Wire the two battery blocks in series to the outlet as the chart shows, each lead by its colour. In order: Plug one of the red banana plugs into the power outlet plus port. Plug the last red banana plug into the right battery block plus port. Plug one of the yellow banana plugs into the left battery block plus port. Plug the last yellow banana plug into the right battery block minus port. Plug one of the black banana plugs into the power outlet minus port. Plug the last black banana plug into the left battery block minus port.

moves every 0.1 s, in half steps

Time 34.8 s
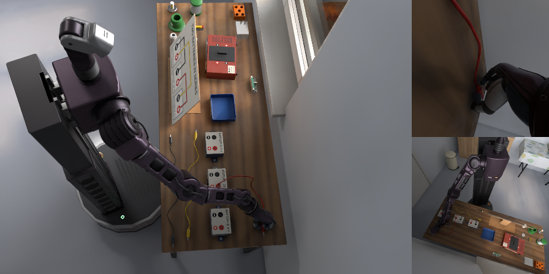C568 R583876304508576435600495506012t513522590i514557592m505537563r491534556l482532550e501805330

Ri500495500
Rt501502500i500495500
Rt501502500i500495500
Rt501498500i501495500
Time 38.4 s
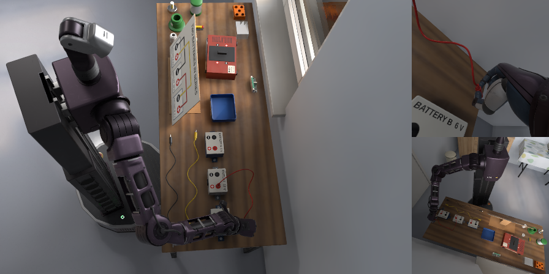C568 R559856303505600504600495502002t515527591i516546593m506538552r492536547l481535543e479780289

R438466497562502501500
R440464495560504501500i507474473
R443460489558504501500
R440460497562500503500
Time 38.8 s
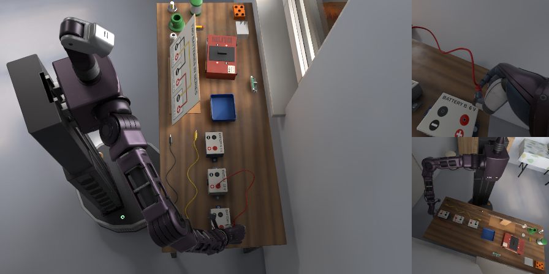C568 R548849303506590543600495498002t515528591i516547593m506538552r492536547l481535543e489755288

R444464499562500503500
R454478501554500503500
R464500500542500502500
R478522499530500502500t504524481i507474475
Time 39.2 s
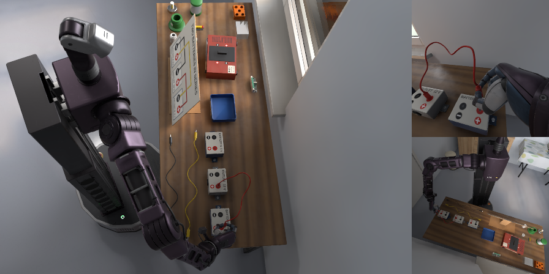C568 R540845303504572569600497497002t515528591i516547593m506538552r492536547l481535543e485759286

R488540499522500501500t503521485i506477479l500500499
R496544504514500501500t502517489i504480484m500500499r499501499
R500534506508500500500t502512492i504484488
R500518504504500500500
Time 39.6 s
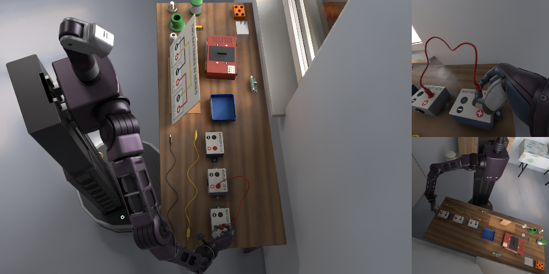C568 R539853303504563577600498496002t515527591i515546593m506538551r491537546l481535542e478775287

Rm500500501
R498500502
Ri504485490r500499501l501500501
R500500502
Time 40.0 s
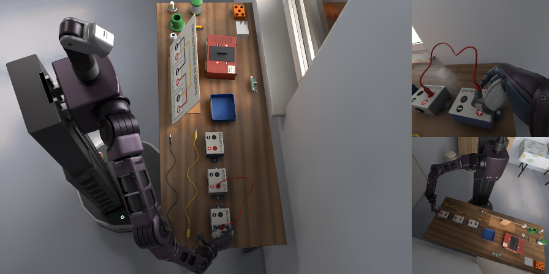C568 R539854303504563578600498496003t515526591i515546592m506538552r491536546l482535542e477776288

hold
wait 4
R500498504
hold
hold
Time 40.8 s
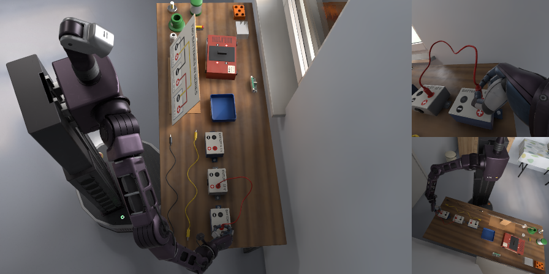C568 R539854303504563578600498496003t515526591i515546592m506538552r491536547l482535543e477776288

hold
R500502502498500496500
R500506502496500492500
R500512504497500490500
R500516504497500490500
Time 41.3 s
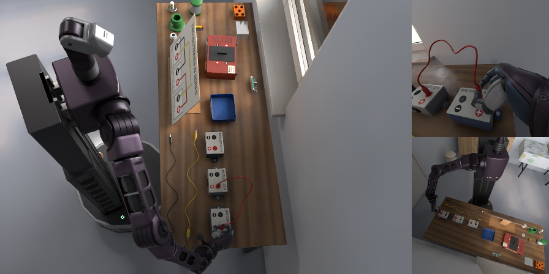C568 R539855303507564577600494496003t515526591i515546592m506538552r491536547l482535543e477779288

R500520504
R500518502
R500516502
R500512504t499516491i504483487
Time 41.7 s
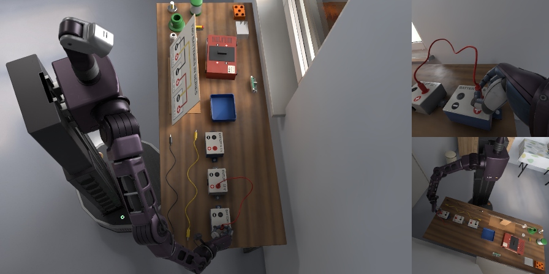C568 R539858303508564576600491496003t516526590i515546592m506538552r491536547l482535543e476783290

R500508504t500519489i505480484
Rt500522487i505478482
Rt501524484i506477479
Rt501526482i506475476
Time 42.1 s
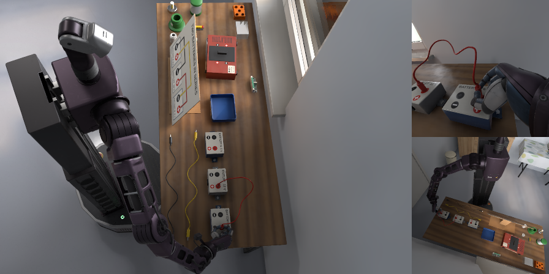C568 R539859304509564576600491496003t517526590i516546592m506538552r491536547l482535543e476784291

Rt502527480i507474474
Rt501527480
hold
Rt500515492i503484489
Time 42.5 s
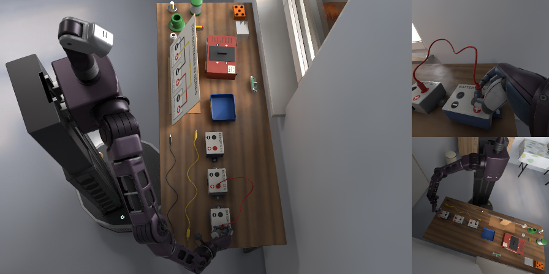C568 R539859303508564576600491496002t517527590i516546593m506538552r491536547l482535543e476784291

R500502502t500499500i500499500
Rt500497500i500502500
R498500504t500495500i500504500
Rt499493500i499510499m500499502r500500501l500499501
